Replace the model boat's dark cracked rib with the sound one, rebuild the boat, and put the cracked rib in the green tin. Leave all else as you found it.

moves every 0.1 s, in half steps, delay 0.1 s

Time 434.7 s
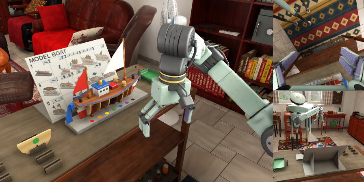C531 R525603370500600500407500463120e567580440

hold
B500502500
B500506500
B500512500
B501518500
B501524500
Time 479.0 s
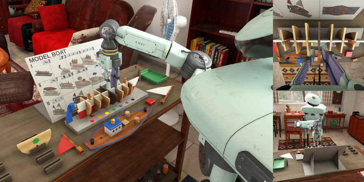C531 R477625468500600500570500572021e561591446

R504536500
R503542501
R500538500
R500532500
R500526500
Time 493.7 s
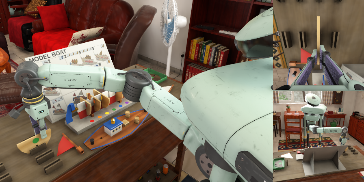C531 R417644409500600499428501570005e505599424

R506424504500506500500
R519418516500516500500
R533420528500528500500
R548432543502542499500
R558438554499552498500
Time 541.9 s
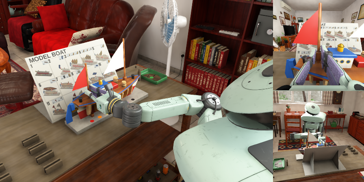C531 R456626452427502569569499573014e582638448

R498508501
R498508501
R498510501
R499512503
R499510503499500498500
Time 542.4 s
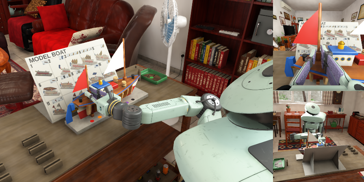C531 R456627452427502569569499573014e582640448

hold
hold
R500502500500500500500
hold
hold
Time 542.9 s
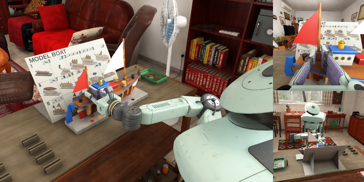C531 R456628452427501569569499573014e582640448

hold
R500500500500500500500
hold
hold
hold
R500500500500500500510
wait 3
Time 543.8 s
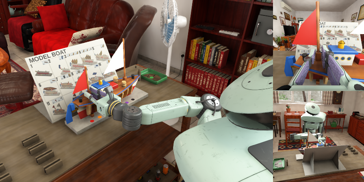C531 R456628452427501569569499573022e582640448

hold
R510502492499500498500
R523502478497500499500
R538496465
R549490455e529486491
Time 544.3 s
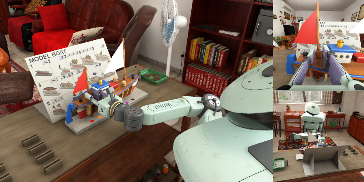C531 R458628450427502568568499573025e583640448

R549476455493500492500
R542462459482502481540
R533454465472502473540
R526452468464502465540
R521452472460502460540
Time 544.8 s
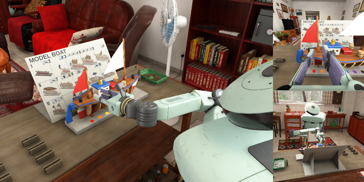C531 R471619438430523567569500572032e587626443

R520454470459502458540
R517460474464500465540
R515468479472500473540
R510480487483500483539
hold
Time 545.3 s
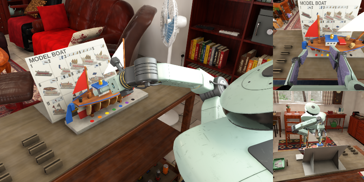C531 R476609432444563554570501572075e580612439

hold
hold
hold
hold
hold
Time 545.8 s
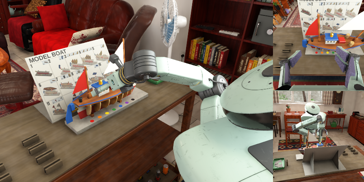C531 R476609431444564553570501572101e579611439

hold
hold
hold
hold
hold
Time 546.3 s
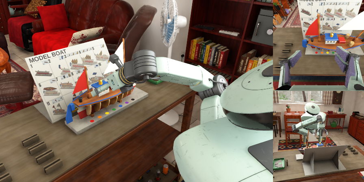C531 R476609431444564553570501572101e579611439

hold
hold
hold
hold
hold
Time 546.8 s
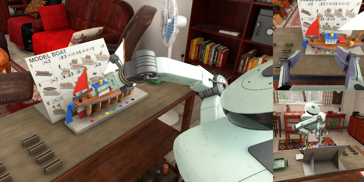C531 R476609431444564553570501572101e579611439

done
